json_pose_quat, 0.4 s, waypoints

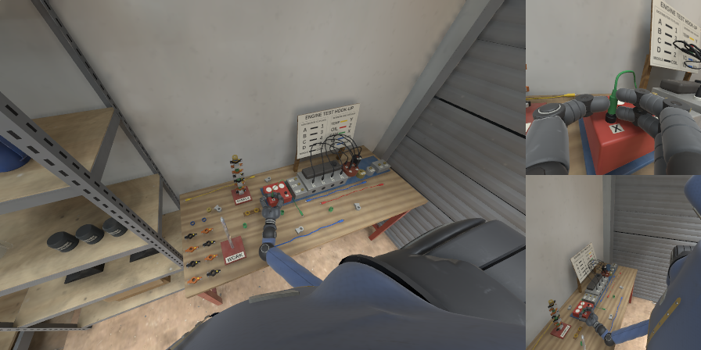R 718 -299 90, 91 -42 5, -42 -90 8, 8, tips 0 -17 159, 15 13 161, -15 15 161. Base. Camera 126 -30 1011, 62 -21 -75, -33 -94 0
{"arm": {"position": [0.718, -0.299, 0.090], "rotation": [0.184, 0.679, -0.120, 0.700], "gripper": 0.008, "thumb": [0.000, -0.017, 0.159], "index": [0.015, 0.013, 0.161], "middle": [-0.015, 0.015, 0.161]}, "base": [0.000, 0.000, 0.000]}

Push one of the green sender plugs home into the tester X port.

{"arm": {"position": [0.721, -0.301, 0.099], "rotation": [0.171, 0.693, -0.134, 0.687], "gripper": 0.014, "thumb": [0.000, -0.019, 0.159], "index": [0.015, 0.018, 0.160], "middle": [-0.015, 0.018, 0.161]}}
